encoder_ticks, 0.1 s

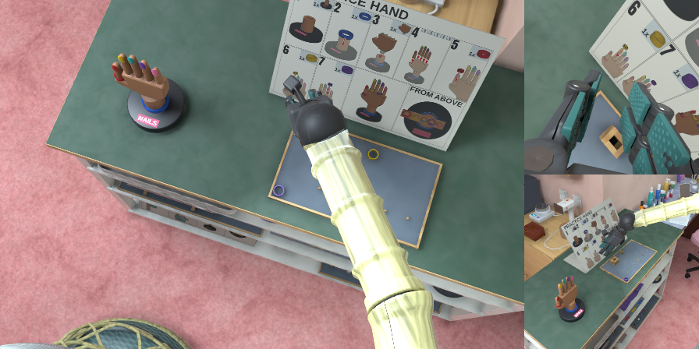R joints 132 36 48 102 113 41 5, 838 -112 155, 41 32 -85, 72 -69 9, 33. Torso joints 511. Camera 387 -281 1343, 23 14 -96, 51 -86 0
3554,2458,2590,3205,3333,2517,2106,33,511

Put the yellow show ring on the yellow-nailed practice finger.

3552,2502,2553,3218,3280,2454,2150,33,511
